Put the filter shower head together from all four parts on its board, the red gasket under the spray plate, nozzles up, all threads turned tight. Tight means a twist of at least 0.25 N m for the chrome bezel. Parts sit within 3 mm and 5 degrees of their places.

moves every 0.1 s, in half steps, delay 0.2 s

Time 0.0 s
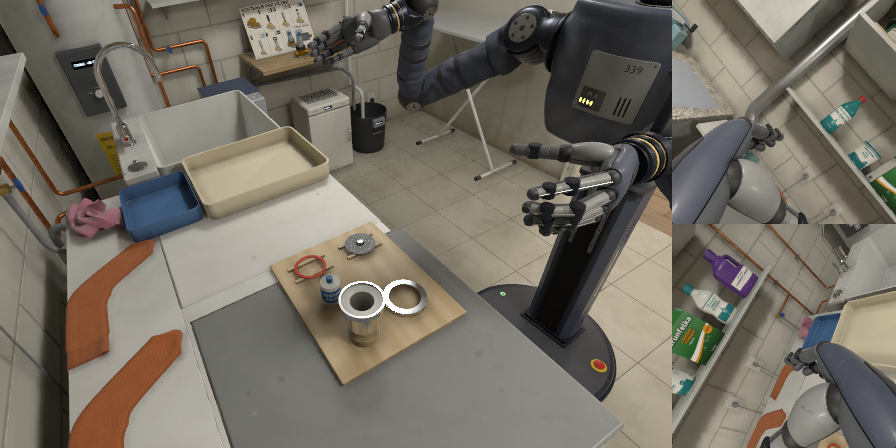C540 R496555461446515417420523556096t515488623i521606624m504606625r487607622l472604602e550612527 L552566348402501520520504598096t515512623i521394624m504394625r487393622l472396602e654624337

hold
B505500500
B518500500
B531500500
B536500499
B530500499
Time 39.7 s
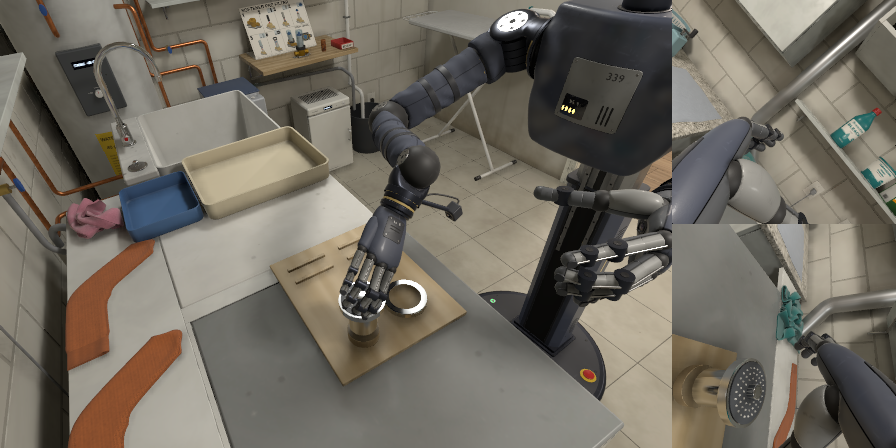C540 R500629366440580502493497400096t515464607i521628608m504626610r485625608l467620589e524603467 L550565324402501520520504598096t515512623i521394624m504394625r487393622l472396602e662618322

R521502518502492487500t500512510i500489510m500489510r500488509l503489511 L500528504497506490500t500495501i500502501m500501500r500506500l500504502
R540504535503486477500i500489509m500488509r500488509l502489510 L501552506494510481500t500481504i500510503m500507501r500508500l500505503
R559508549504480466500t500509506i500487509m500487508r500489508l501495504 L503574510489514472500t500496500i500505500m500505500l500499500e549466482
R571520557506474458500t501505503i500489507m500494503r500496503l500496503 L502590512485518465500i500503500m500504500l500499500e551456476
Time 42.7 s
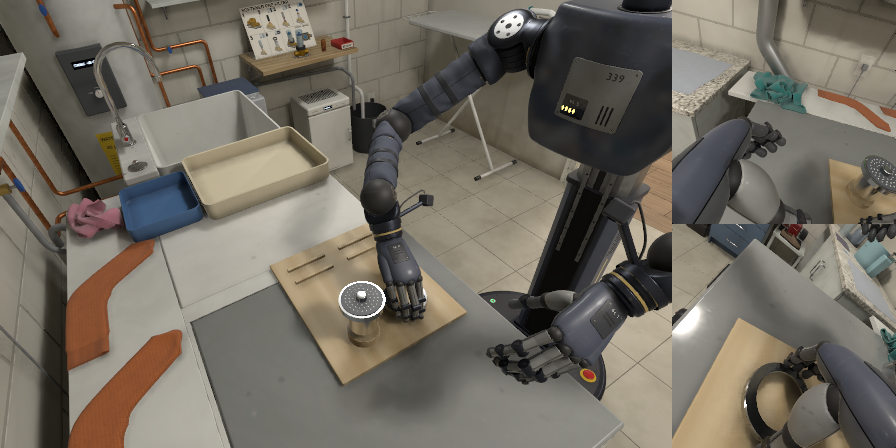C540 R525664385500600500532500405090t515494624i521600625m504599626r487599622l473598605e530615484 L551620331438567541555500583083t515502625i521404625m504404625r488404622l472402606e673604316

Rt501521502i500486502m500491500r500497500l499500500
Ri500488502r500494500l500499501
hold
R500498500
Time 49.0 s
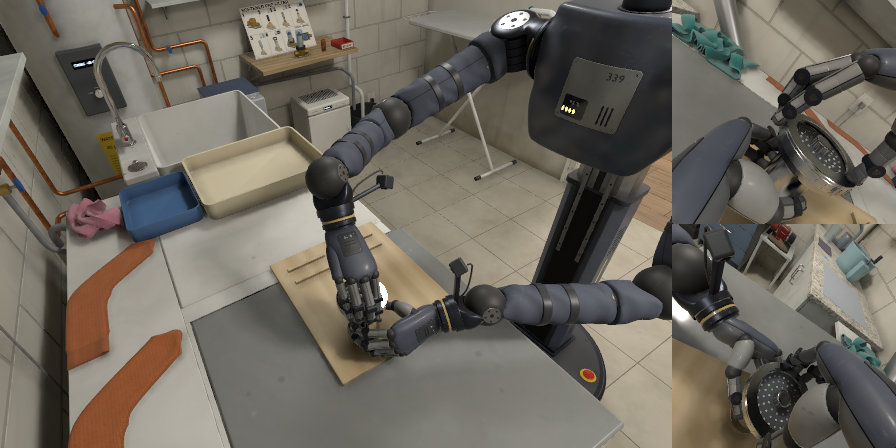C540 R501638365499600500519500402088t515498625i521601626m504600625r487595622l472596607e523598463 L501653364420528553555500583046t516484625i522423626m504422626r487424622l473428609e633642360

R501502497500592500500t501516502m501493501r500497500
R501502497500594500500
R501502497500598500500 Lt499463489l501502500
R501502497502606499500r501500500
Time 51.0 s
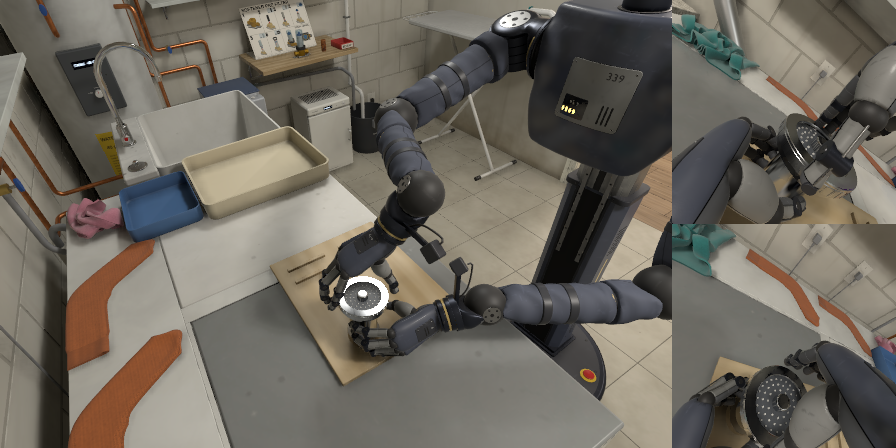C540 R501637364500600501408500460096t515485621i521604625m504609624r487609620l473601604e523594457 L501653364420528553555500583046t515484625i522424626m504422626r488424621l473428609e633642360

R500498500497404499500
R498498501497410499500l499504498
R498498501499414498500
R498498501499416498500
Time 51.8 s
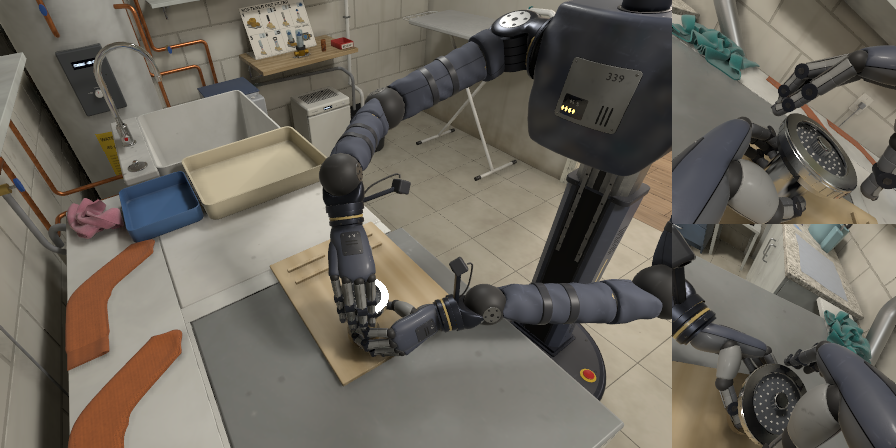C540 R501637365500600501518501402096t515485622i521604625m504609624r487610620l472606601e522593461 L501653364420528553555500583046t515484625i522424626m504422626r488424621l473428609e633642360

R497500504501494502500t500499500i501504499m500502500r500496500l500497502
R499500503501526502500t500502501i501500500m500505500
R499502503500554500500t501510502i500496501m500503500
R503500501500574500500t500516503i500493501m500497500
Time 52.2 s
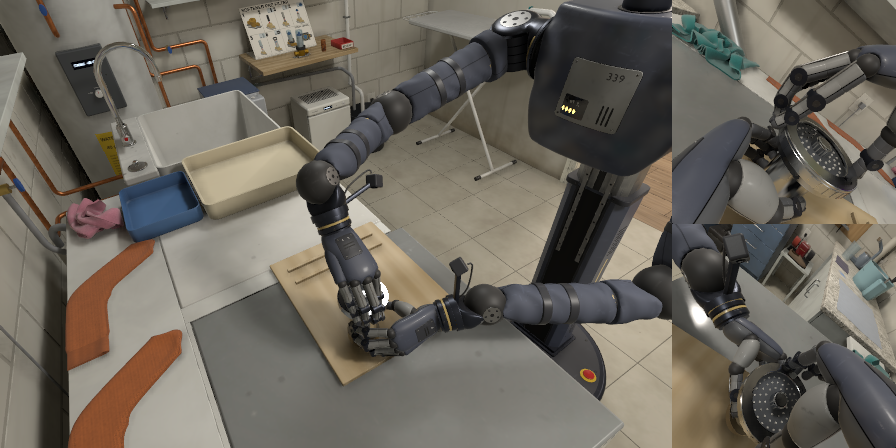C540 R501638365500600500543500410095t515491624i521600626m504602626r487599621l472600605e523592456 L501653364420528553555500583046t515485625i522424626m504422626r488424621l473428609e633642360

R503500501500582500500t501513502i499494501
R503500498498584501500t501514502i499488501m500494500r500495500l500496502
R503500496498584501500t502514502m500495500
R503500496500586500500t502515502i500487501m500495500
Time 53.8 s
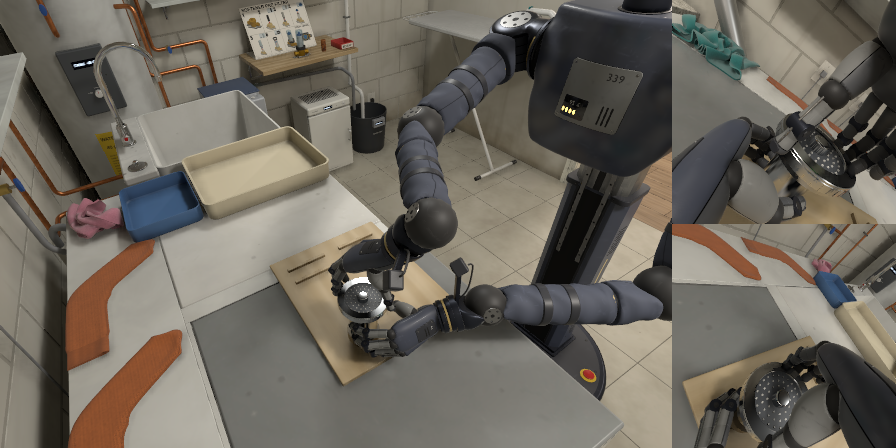C540 R501638364499600500414499551091t512494624i521599625m504600625r487595621l472596607e537591431 L501653364420527553555500583046t516484625i520423626m504422626r488423621l473429609e633642360

R497498504502428499500t501493497i500508497m500508498r500511499l500510494e452498570
R499500503501408497500t502494498m500507499r500510499l500509495
R500498500501394497500r500508499
R501498502499388498500t501498499
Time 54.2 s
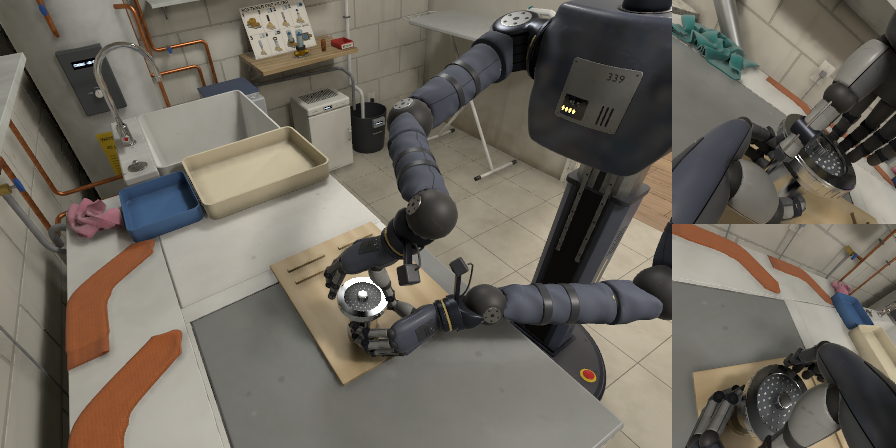C540 R501638364499600501401499511096t513489623i521605624m504606624r487604621l472603603e527590445 L501653364420528553555500583046t515484625i520423626m504422626r488423621l473429609e633642360

R501498502499388498500
R501498502499396498500
R502498499499406498500t500499500
R502498499499412498500
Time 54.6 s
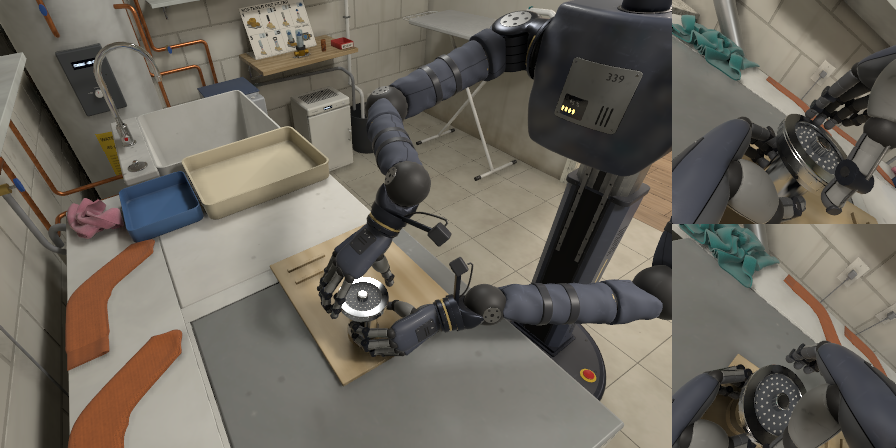C540 R501637364500600501419500441096t515486622i521609622m504609624r487609620l472607601e521590460 L501653364420528553555500583046t515484625i520423626m504422626r488423621l473429609e633642360

R498498501499418498500
R497498502499420498500
R498498501499420498500
R500502500499418498500
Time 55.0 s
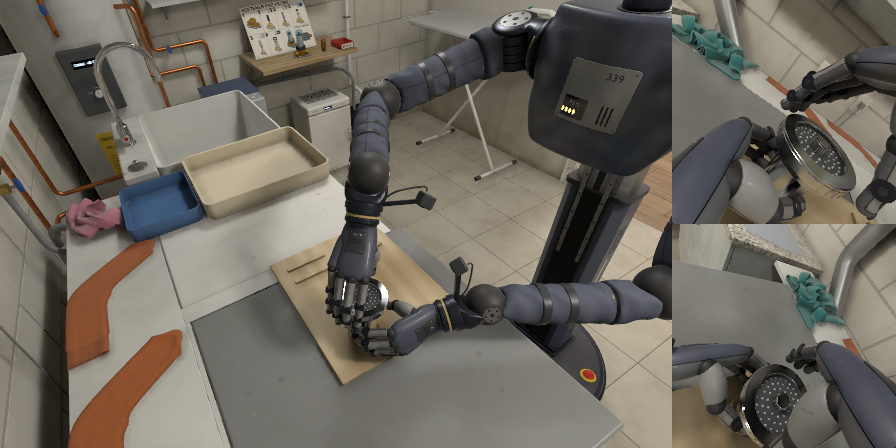C540 R501638364499600502474501403096t515485622i521609622m504609624r487609620l472607601e519590466 L501653364420528553555500583046t515484625i520423626m504422626r488423621l473429609e633642360

R501502502499422498500t500506502i500496502m500493501r500494501l500494503
R499502503499440498500t500512503i500490503m500488501r500488501
R497502504498462501500i500489503l500492504
R499500503498482501500l500496502
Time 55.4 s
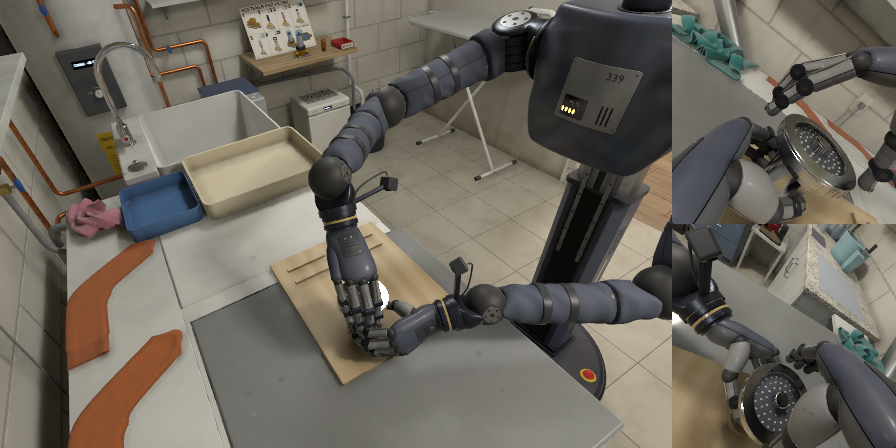C540 R501638365501600501539501408096t515488623i521607623m504605625r487606621l472603603e523590455 L501653364420528553555500583046t515484625i520423626m504422626r488423621l473429609e633642360

R501498502500494500500t500496499i500498501m500501500r500496500l500496503
Rt500503501i500495502m501499501
Rt500511502i500492502m501497501
R498500501501506502500t500513502i500491501
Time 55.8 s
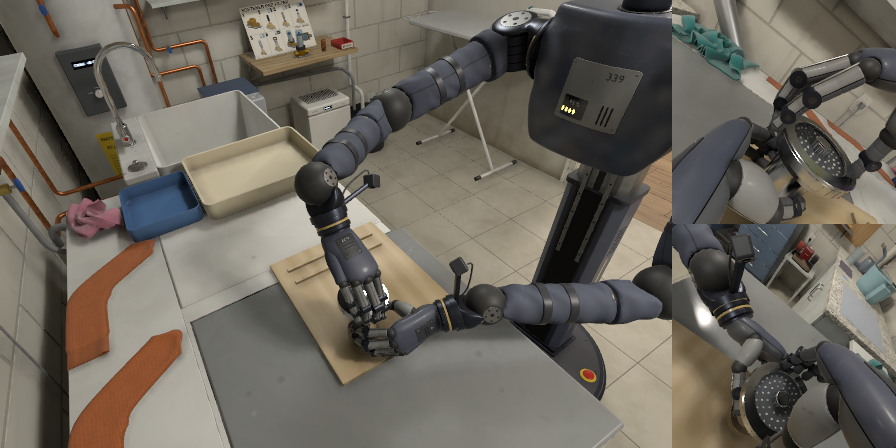C540 R501638365500600500551500414092t515493624i521599626m503599625r487596621l472597606e523589453 L501653364420528553555500583046t515484625i520424626m504422626r488423621l473428609e633642360

R498502501500518500500t501515503i500487500m500493499r500496500l501497501
R499502503499536498500i500487500m500492499r500495500l501496502e487504542
R501500502500558500500t501516503i499487501l500496502
R501500502500574500500i499489501m500495500
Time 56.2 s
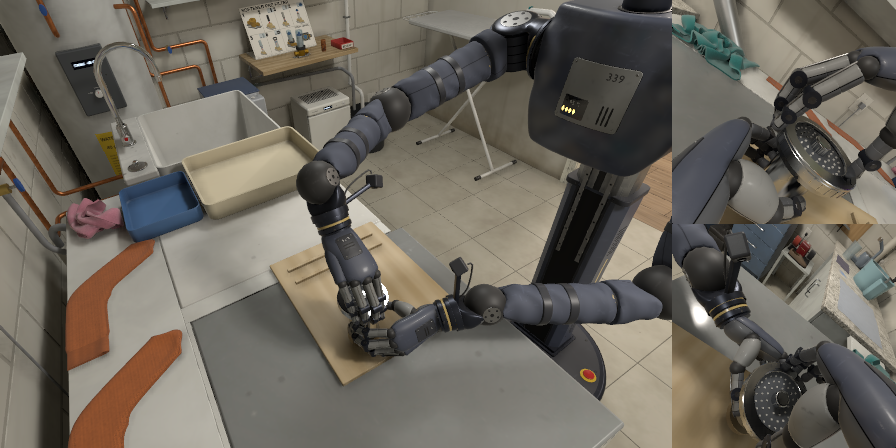C540 R501638365501600500542500409088t514494625i521597626m504597625r487593621l472595607e522590457 L501653364420528553555500583046t515484625i520423626m504422626r488423621l473428609e633642360

R501502502498578501500
R503502501498578501500r500497501e494502531 Lr500504500
R502502499499578498500
R502502499499582498500
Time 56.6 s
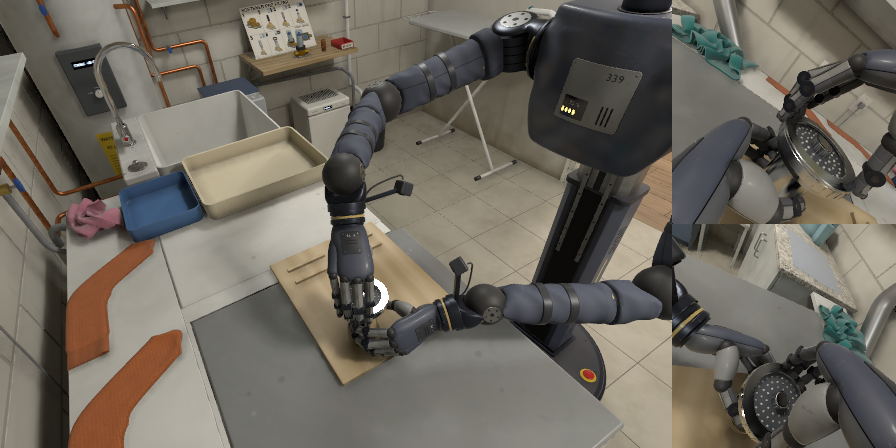C540 R501638365500600500489500401087t515494625i521597625m504596625r487591621l472591608e519590467 L501653364420528553555500583046t515484625i521424626m504422626r488423621l473428609e633642360

R502502499500586500500
R501502497500592500500t502517503r501499500
R501502497500604500500
R501502497500612500500e528504411
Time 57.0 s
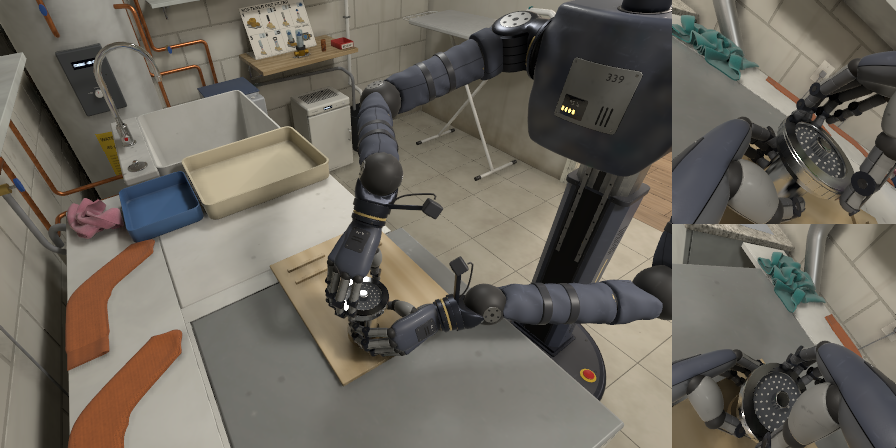C540 R501638365500600500439500421088t515494625i521596625m504596625r487591622l472591609e520590466 L502652364420528553555500583046t514484625i521424626m504422626r487423622l472428609e634642360

R500502496503612501500
R500502496503608501500
R501502497502598499500e551492403
R502502499502580499500t501509502i500495501m500498500e544476423
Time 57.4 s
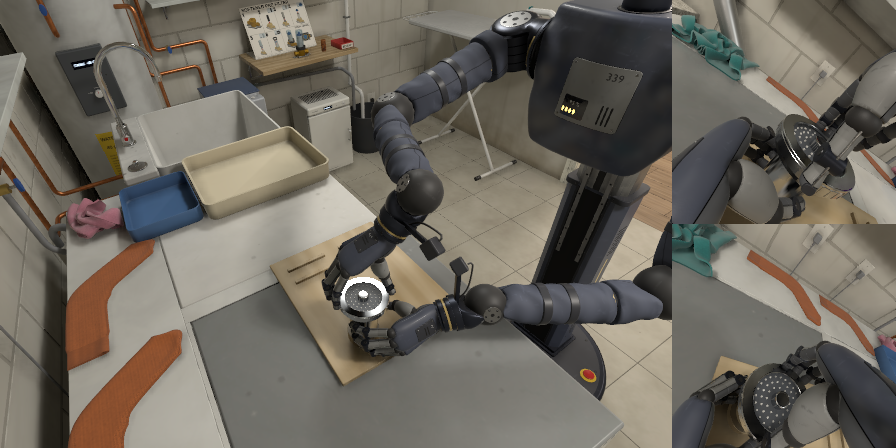C540 R501638365500600499400500490088t515493625i521596625m504596625r488591622l472591609e526592449 L502652364420528553555500583046t515484625i520423626m504422626r487423622l473428609e633642360

R502502499503556501500t501500500i501500500m501500500r500499500e535472439
Rt501498500i500501500m500501500r500502500l500501499
R500500500500490500500t501498499i500503500m500503500r500503500l500503499 Li500522494r501505499l499501500
R501500502500458500500t501497499i500504500m500504500r500504500l500505498
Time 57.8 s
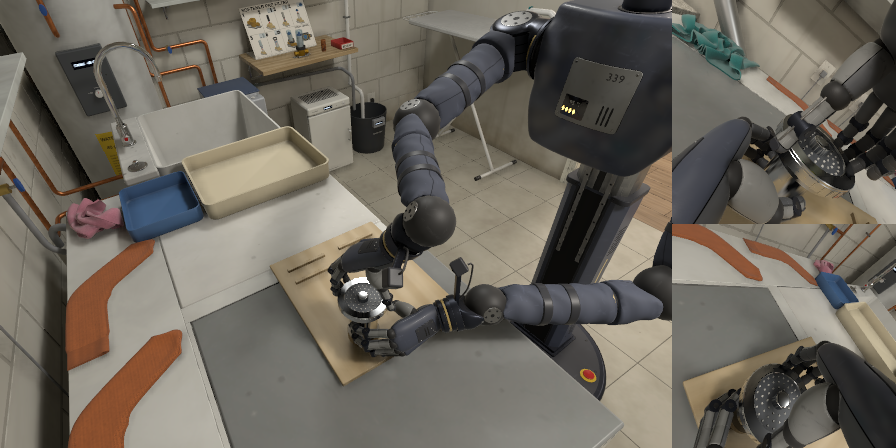C540 R501638364499600500413499550090t513491624i521597625m504597625r488591622l472591609e536588431 L502653364420528553555500583046t515484625i520423626m504422626r487423622l473429609e633642360

R499498503502432499500t501493496i500510498m500511499r500512500l500508497
R499498503502428499500t501493497m500510499r500513499l500511494
R499498503499444498500t500497499i500506498r500512498l500509495
R500500500499458498500l500507496
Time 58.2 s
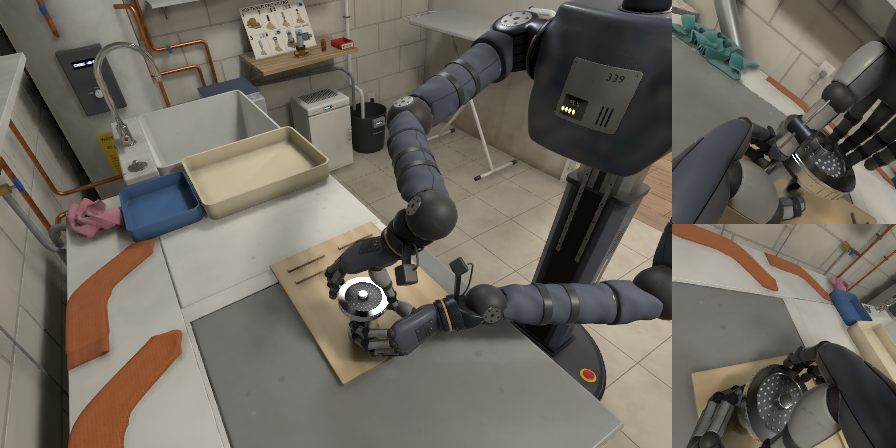C540 R501638364499600500403499523096t515488623i521603625m504602625r488597622l472595607e530589440 L502653364420528553555500583046t515484625i521424625m504422626r488423621l472428609e633642360

R499500498500464500500
R500500500500464500500
R501500502499464498500e484492534
R500500500499446498500
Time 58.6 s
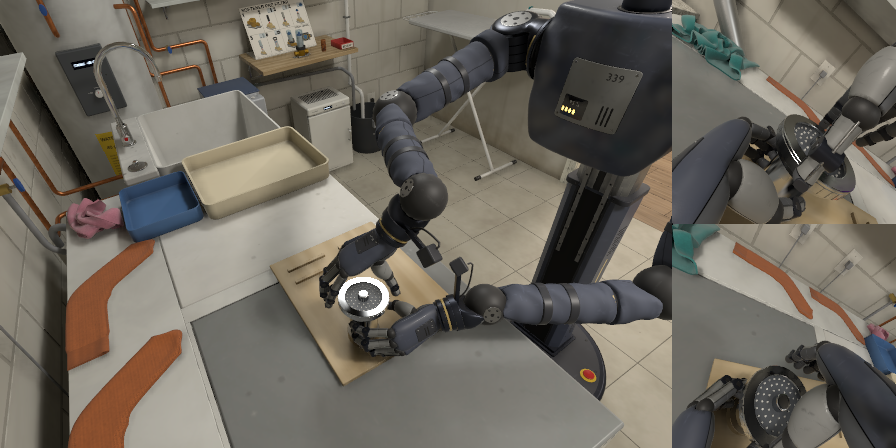C540 R501637364499600500401499483096t515485622i521609623m504609624r488609620l473602603e524590451 L502653364420528553555500583046t515484625i521424625m504422626r488423621l472428609e633642360

R500500500500416500500
R501500502500402500500
R501498502497404499500e484492550
R500498500497412499500
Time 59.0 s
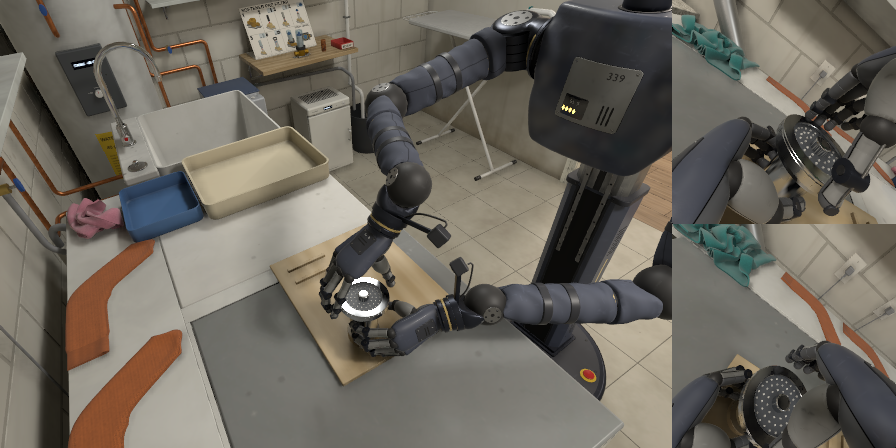C540 R501638364500600501417500444096t515485622i521609623m504609624r488609620l473603603e521588459 L502653364420528553555500583046t515484625i521424625m504422626r488423621l472428609e633642360

R498498501499418498500
R500498500499420498500
R501500502497422499500
R499502503498422501500
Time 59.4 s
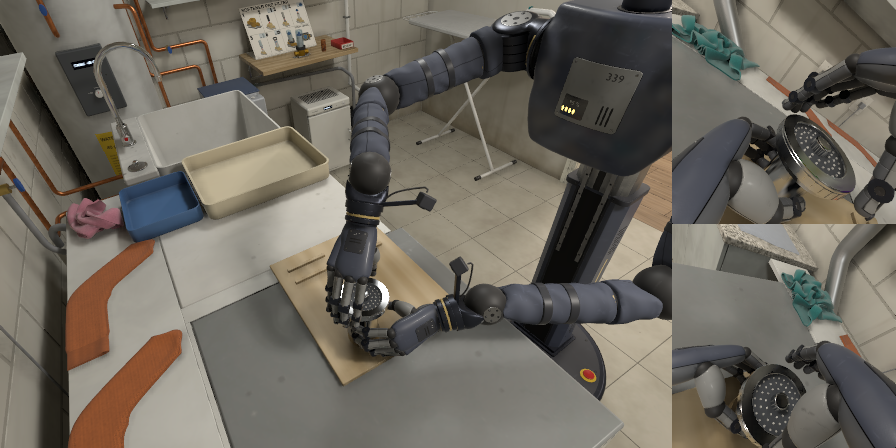C540 R501638365500600501478501402096t515485622i521609623m504609624r488609620l473603603e519587466 L502653364420528553555500583046t515484625i521424625m504422626r488423621l472428609e633642360

R499502503500422500500t500502501i500497501m500497501r500498501l499498501
R499502503500434500500t500511503i500489503m500489502r500490501l499495503 Lt502463489l501501500
R499502503500454500500t500505501i500498501m500499500r500494501l499500500
R499502503500486500500t501500500i500502499m500498500l500499501
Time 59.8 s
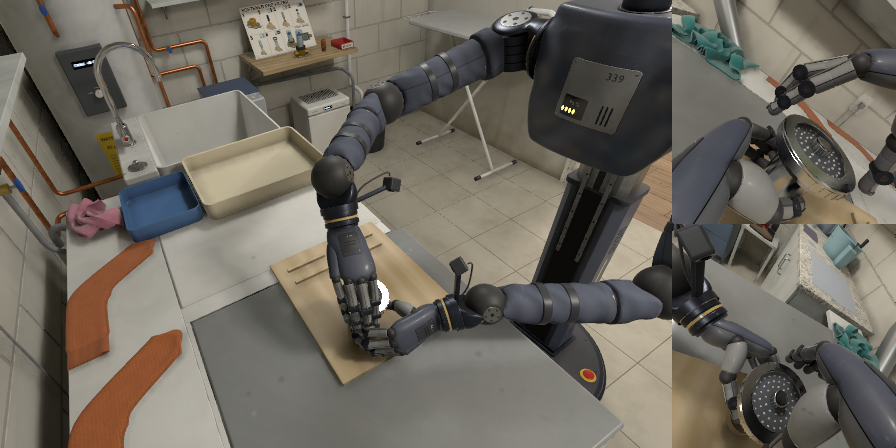C540 R501638365500600500530500404096t515485622i521608623m504609624r488609620l473602603e521589460 L502653364420528553555500583046t515484625i521424625m504422626r488423621l472428609e634642360

R498500501500518500500t500504501i500497501m500495500r500496500
R499500503501548502500t500506501i500492501m500494500e484498550
R501500502501570502500m500494500
R503500501500578500500t500506501i500496501m500500501r500496500l500498501
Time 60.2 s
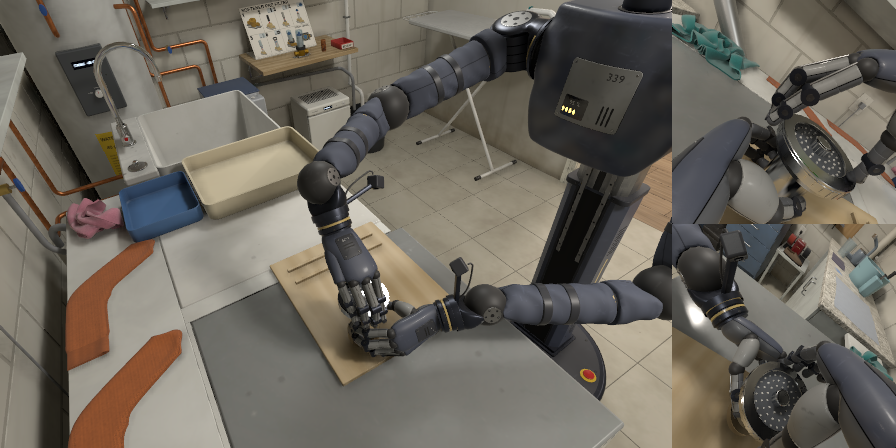C540 R501638365501600500537500407094t515492624i521602625m504601625r488600621l473598606e521589460 L502653364420528553555500583046t515484625i521424625m504422626r488423621l473428609e633642360

R502500499497578499500t501513502i499494502m500499501e492496534
R502500499497578499500t502517502i499491502m500497500
R502500499500580500500t502518502i499490502m500496500
R501500497500582500500
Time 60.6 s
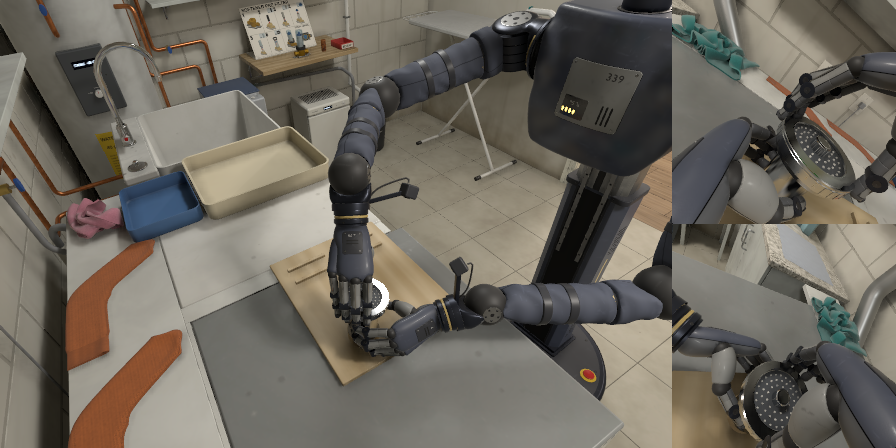C540 R501638365500600500480500402088t514496625i521600626m504599626r488595621l472596606e518587468 L502653364420528553555500583046t516484625i521424625m504422626r488423621l473428609e633642360

R501500497500586500500t502518501i500489501m500496500r500499500l500499500
R501500497500596500500
R500500496500608500500
R497500495502614499500e534504405
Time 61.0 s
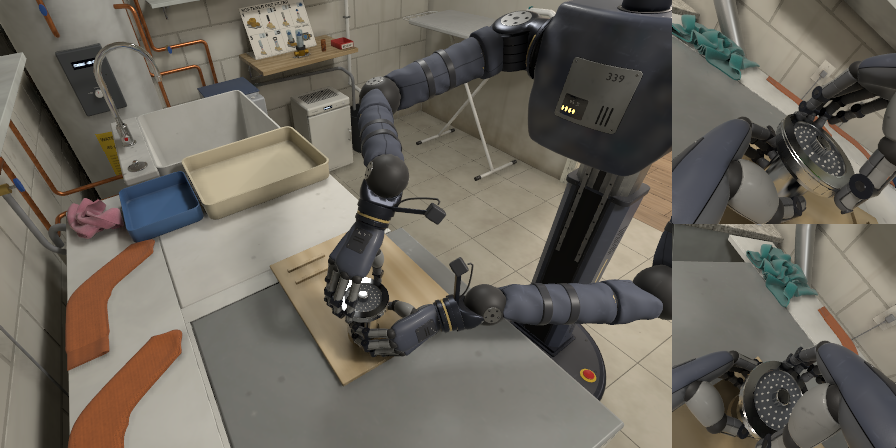C540 R501638365500600500426500433087t515497625i521599625m504599625r488595621l473595607e520589461 L502653364420528553555500583046t516484625i521424625m504422626r488423621l473428609e633642360

R498500497502612499500t502516502i499492502
R499498498503604501500t503514502i499493501m501498500
R500500500503592501500t502509501i499495501m501499500l500499501e553492411
R500500500502568499500t501503500i500498500m500499500l500500501
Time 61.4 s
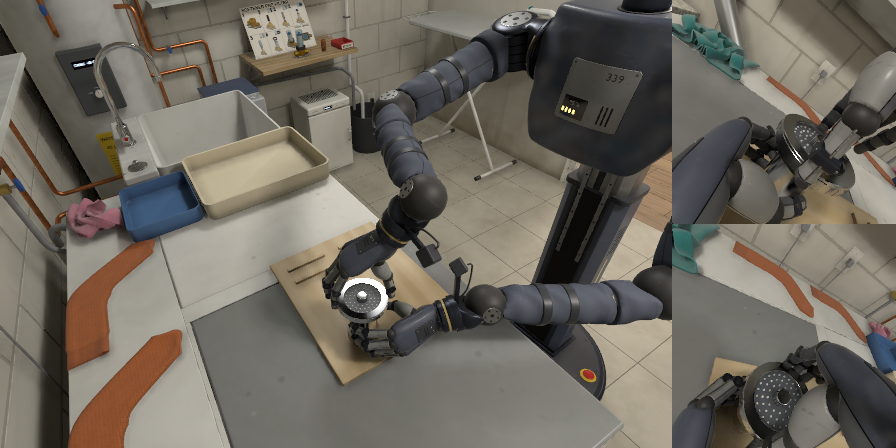C540 R501638364500600499401500510087t514496624i521599625m503598625r488594621l473595607e530590441 L501653364420528553555500583046t517484625i521423625m504422626r488423621l473428609e633642360

R500498500502542499500t500499500i501500500m500501500r500501500l500501500e529482454 Lt499464489l499501500
R501498502502508499500t501498500i501502500m500502500r500503500l500502499
R501498502500476500500t501498500i501502500m500503500r500504500l500504498
R499500503500444500500t501497500i500504500m500504500r500505500l500505498
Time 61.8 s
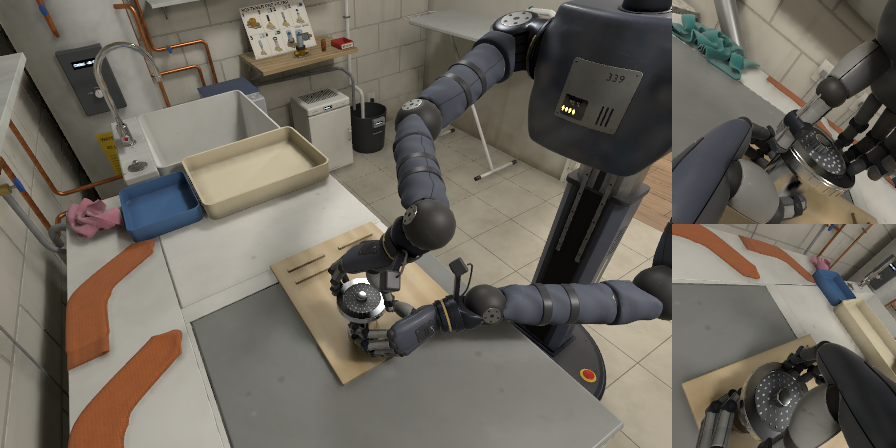C540 R501638364499600500414500550091t513494624i521599625m503599625r488595621l473595607e535587432 L501653364420528553555500583046t516484625i521423625m504422626r488423621l473428609e633642360

R497498504502420499500t501492498i500508498m500509499r500511499l500510495
R499498503502404499500l500511494e449494590
R501498502499392498500r500508499l500507496
R501498502499388498500l499504498
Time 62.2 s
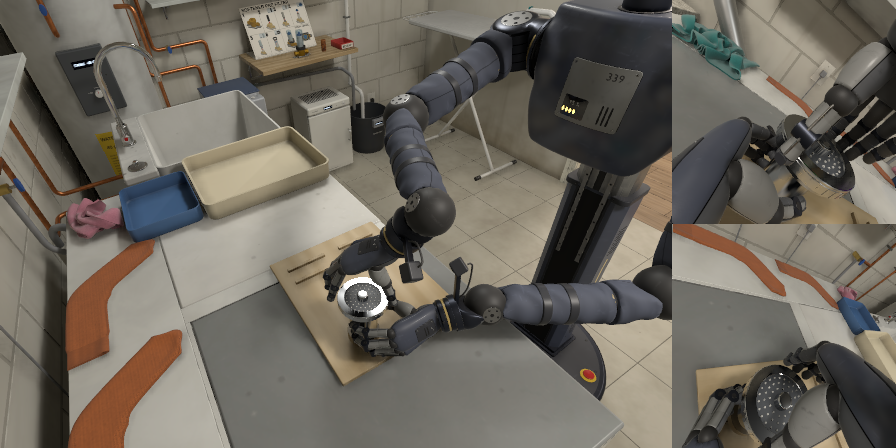C540 R500638364499600500400499505096t514488623i521607624m504607625r488604621l473602604e526588447 L501653364420528553555500583046t516484624i521423625m504422626r488423621l472428609e633642360

R503500501499390498500e473494579
R502498499499400498500t501500500
R500498500497412499500
R500498500497418499500
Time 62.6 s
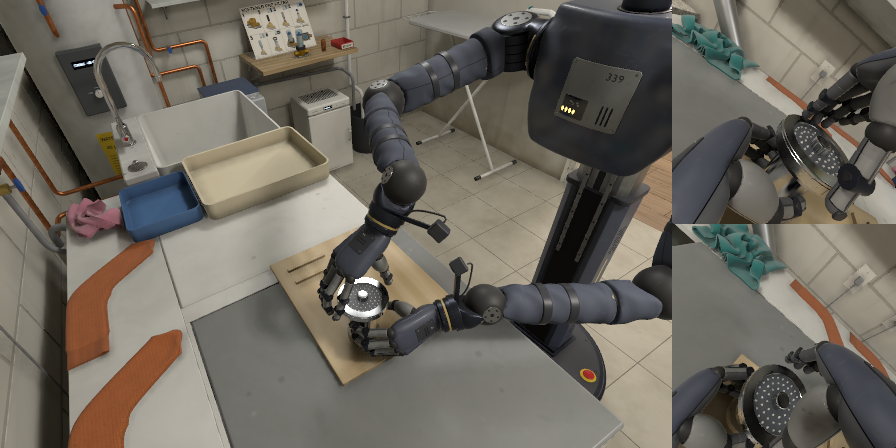C540 R501638364500600501429500429096t514485622i521608623m504609624r488609620l472606601e519586464 L501653364420528553555500583046t516484624i521423625m504422626r488423621l472428609e633642360

R499500503499420498500
R498500501499422498500
R500500500499422498500 Lt499463489r500504500l501502500
R501500502500422500500
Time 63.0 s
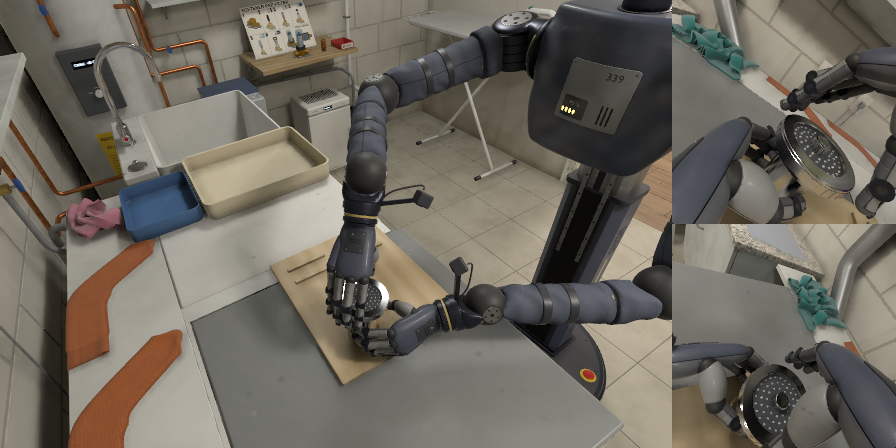C540 R501638365500600500484500401096t515485622i521608623m504609624r488609620l472606601e519587466 L501653364420528553555500583046t516484624i521423625m504422626r488423621l472428609e633642360

R499502503498426501500t500506502i500493502m500493501r500494501l500495503
R499502503498442501500t500512503m500488501r500488501
R499502503500462500500
R499500503500482500500i500502499l500496502
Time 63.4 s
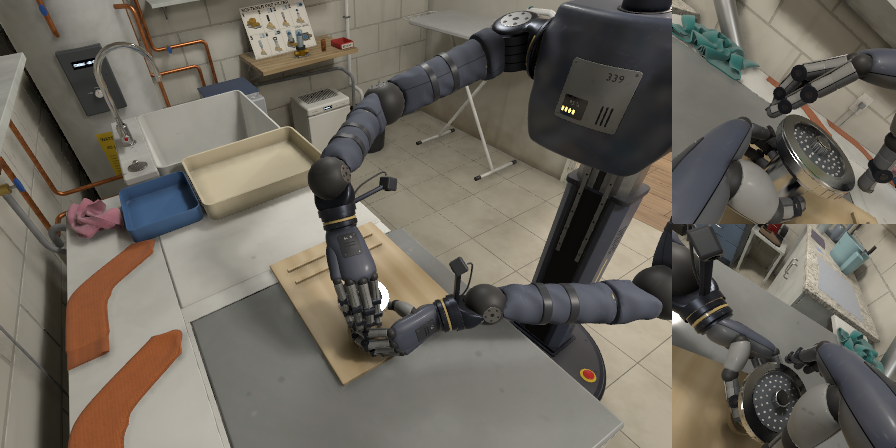C540 R501638365501600500539499408096t515488623i521603625m504606625r488606621l472603603e522589456 L502653364420528553555500583046t515484624i521423625m504422626r487423622l473428609e633642360

R499502503500494500500t500497499i500501499m500501500
Rt500503501i500498501m501499501
Rt500511502i500494501m501497500
R499500503501506502500t500512502
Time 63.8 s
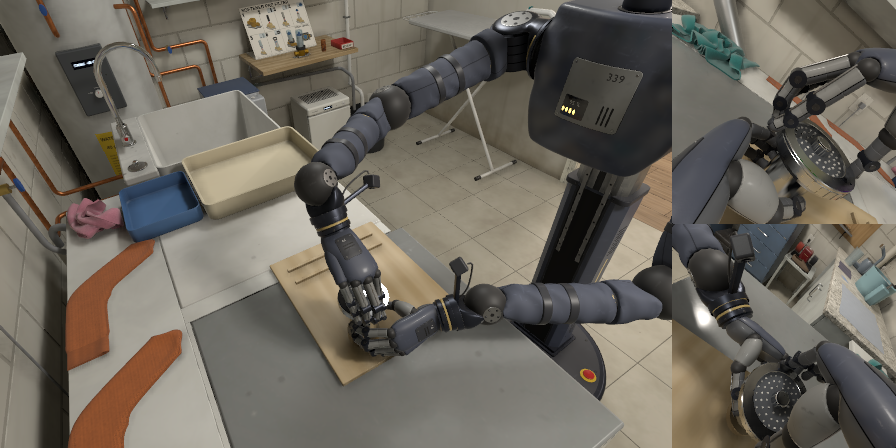C540 R501638365501600499551499414091t515493624i521600626m504599625r488598621l473597606e523588453 L501653364420528553555500583046t515484624i521424625m504422626r487423622l473428609e633642360

R499500503501518502500t500515503i500489501m500491500r500495500l500498501
R500500500500536500500i500488501m500490500r500494500l500497501e486498537
R500500500500558500500t501515503l500497501
R501500502500574500500t502516503i499491501m500493500
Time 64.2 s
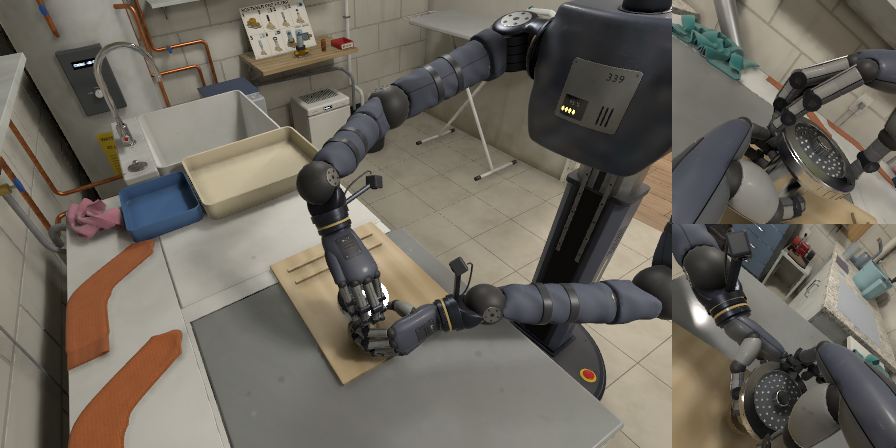C540 R501638365500600500545500411088t515496625i521599626m504599625r488597621l473596607e522589456 L501653364420528553555500583046t515484624i521423625m504422626r487423622l473428609e633642360

R501502502499578498500
R502502499497576499500
R502502499498576501500e497496515
R502502499500578500500 Li499522495r501505499l500501500
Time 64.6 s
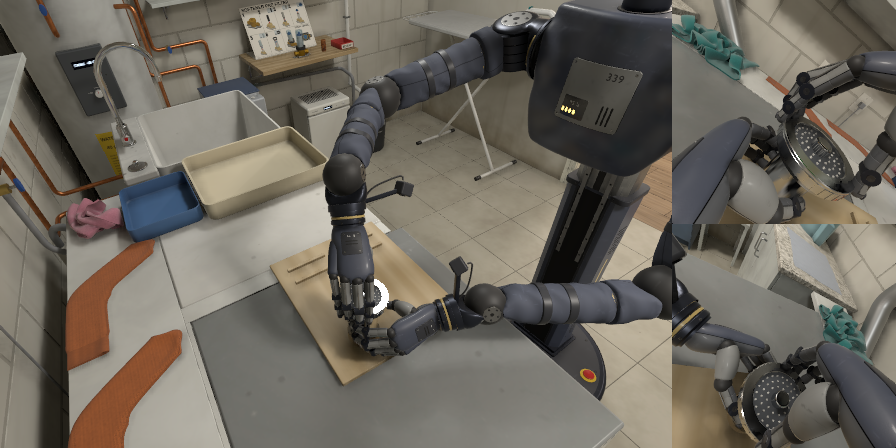C540 R501638365500600500496500400088t515494625i521597626m504597625r488592621l473593608e519587466 L502653364420528553555500583046t515484624i521424625m504422626r487423622l473428609e633642360

R501502497500582500500
R501502497500588500500
R501502497500600500500
R500502496500608500500e526506419
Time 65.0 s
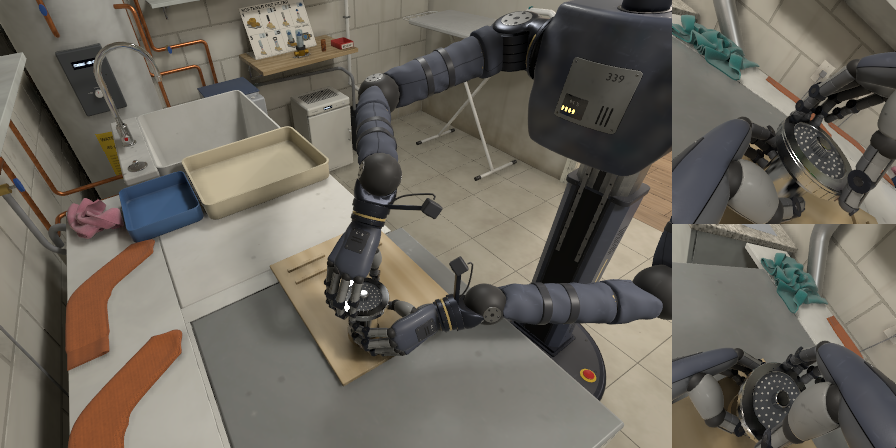C540 R501638365500600500441500420088t515494625i521597626m504597625r488592621l473593608e519586466 L502653364420528553555500583046t515484624i521424625m504422626r487423622l473428609e633642360

R500502496501612502500
R500502496501610502500
R501502497501600502500
R499502498503584501500t502510502i500495501m500496500e551490414
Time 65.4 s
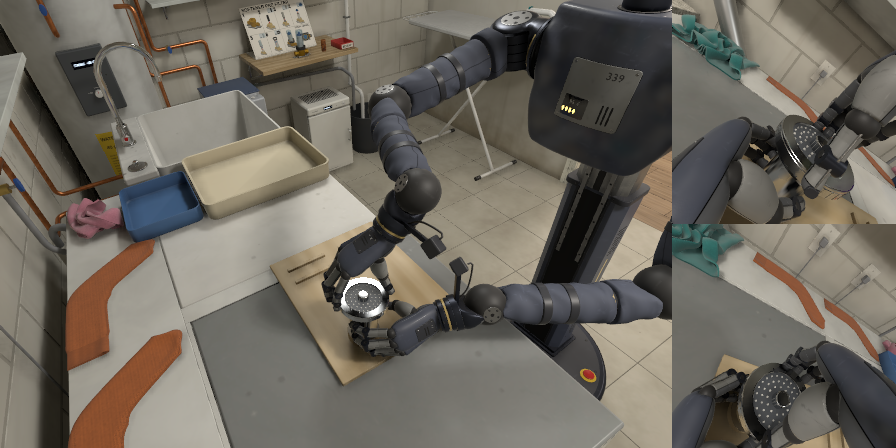C540 R501638365500600499401500486088t515494625i520597626m504597625r488592621l473593608e524588450 L502653364420528553555500583046t515484624i521423625m504422626r487423622l473428609e633642360

R500502500503560501500t501502500i500499500m500499500e537478436
R500502500503532501500t501499500i500501500m500501500r500501500l500501500
R500500500502498499500t501498499i500503500m500503500r500503500l500503499 Lt501464489
R500498500499466498500t501497499i500503500m500504500r500504500l500503499
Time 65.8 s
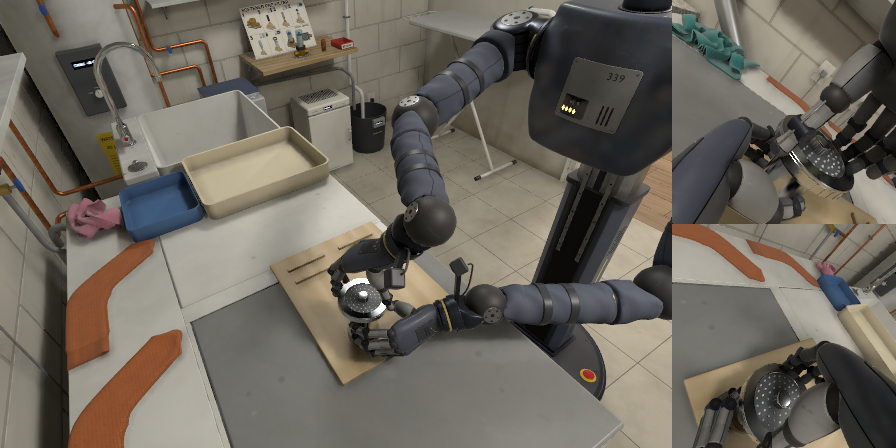C540 R501638365499600500412500547089t513494625i520597626m504597625r488592621l473593608e534587433 L502653364420528553555500583046t515484624i521423625m504422626r487423622l473428609e633642360

R498498501500436500500t501494498i500507499m500508500r500509500l500506497
R498498501500414500500t501494498i500507498m500509499r500513499l500508496
R498498501500400500500i501506498l500508495e450492594
R500498500500390500500r500508499
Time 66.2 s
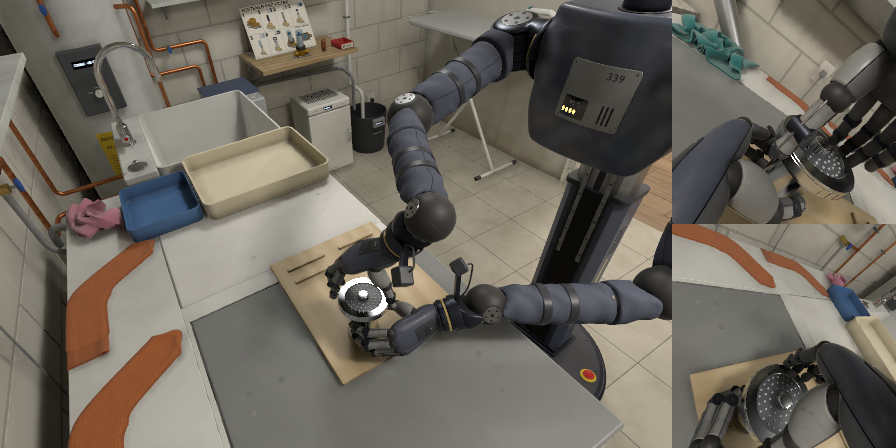C540 R501638364499600500402499518096t514488623i520604625m504604625r488599621l473597606e527587443 L502653364420528553555500583046t515484624i521424625m504422625r487423622l473428609e633642360

R503498501499388498500l500504498
R503498501499392498500t500499500r500502500
R500498500499404498500l499503498e485490559
R500498500497414499500l499504498
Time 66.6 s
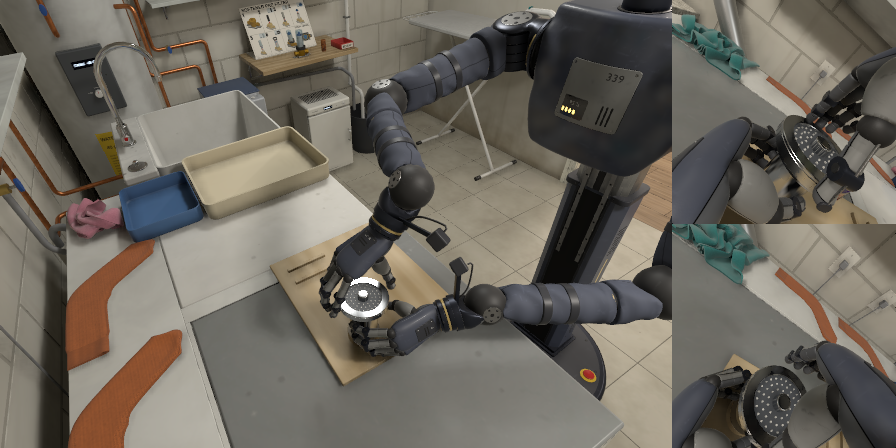C540 R501638364500600500420500440096t515486622i521608623m504609624r488610620l473603603e519586462 L502653364420528553555500583046t515484624i521424625m504422625r487423622l473428609e633642360

R500498500497418499500l499503498
R500500500499422498500l499502498
R498498501499426498500l499502498
R498500501497424499500
